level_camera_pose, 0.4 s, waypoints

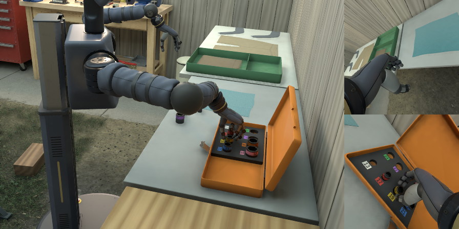R 262 682 1226, 1 100 -4, 100 -1 9, 30, tips 15 24 124, 24 68 125, 6 69 126, -10 43 56, -22 42 51. L 15 521 1862, 1 100 0, -97 0 -24, 60, tips 15 -9 124, 21 -84 126, 4 -85 125, -12 -85 122, -28 -87 109. Base. Camera 726, 2 44 90, 100 -5 0
R565670557501600496600499509030t500500500i500500500m500500500r500500500l500500500 L504630715501600500403500476060t500500500i500500500m500500500r500500500l500500500 B500500500

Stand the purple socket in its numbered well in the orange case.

R565665557501600496600499509036t500496500i500505500m500504499r500498506l501497506 L504630715501600500403501476060m500501500l500500501
